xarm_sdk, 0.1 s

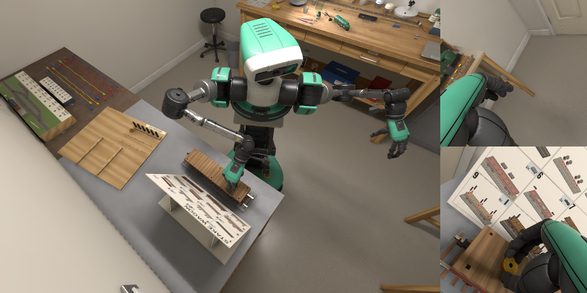R 475 -81 935, 5 -3 -100, 90 -43 6, 17, tips 14 32 124, 23 64 125, 6 64 125, -10 43 56, -22 42 51. L 240 540 1029, 0 0 -100, -90 -43 1, 96, tips 15 12 123, 21 -106 124, 4 -106 125, -13 -107 122, -28 -104 102. Base. Camera 844 -39 1826, -53 -13 -84, -16 99 -5
right.set_servo_cartesian([475.2, -81.2, 934.9, 176.4, 0.2, 64.5])
right.set_gripper_position(151)
right.move_thumb(14.2, 31.6, 123.8)
right.move_index(23.5, 63.6, 124.8)
right.move_middle(6.0, 63.6, 125.3)
right.move_ring(-10.4, 42.8, 55.8)
right.move_little(-22.0, 41.6, 50.6)
left.set_servo_cartesian([240.0, 539.7, 1028.7, 179.7, -0.1, -64.5])
left.set_gripper_position(850)
left.move_thumb(15.1, 12.0, 123.1)
left.move_index(21.1, -105.7, 124.2)
left.move_middle(4.0, -106.2, 125.3)
left.move_ring(-12.5, -106.9, 121.5)
left.move_little(-28.1, -104.4, 102.2)
base.move(0.0, 0.0, 0.0)

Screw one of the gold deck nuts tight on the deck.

right.set_servo_cartesian([475.0, -81.6, 935.2, 176.5, 0.2, 63.6])
right.set_gripper_position(20)
right.move_thumb(22.0, 55.6, 114.8)
right.move_index(21.5, 52.8, 121.8)
right.move_middle(5.6, 51.4, 120.1)
right.move_ring(-10.1, 42.5, 55.9)
right.move_little(-21.5, 41.4, 50.7)
left.set_servo_cartesian([239.8, 539.0, 1029.1, 179.7, -0.1, -64.5])
